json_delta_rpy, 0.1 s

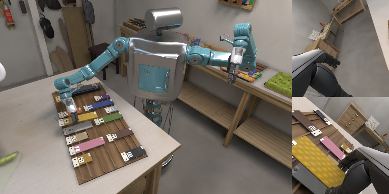R 495 -394 99, 1 -1 -100, 75 67 0, 52, tips 17 9 125, 20 76 125, 4 76 125. L 315 411 450, 0 0 -100, -100 0 0, 96, tips 15 12 123, 21 -106 124, 4 -106 125. Base. Camera 1277 176 937, -79 -15 -59, -23 97 5

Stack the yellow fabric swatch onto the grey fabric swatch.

{"right": {"position": {"x": -21.7, "y": -11.4, "z": 5.5}, "grip": 0.39}}
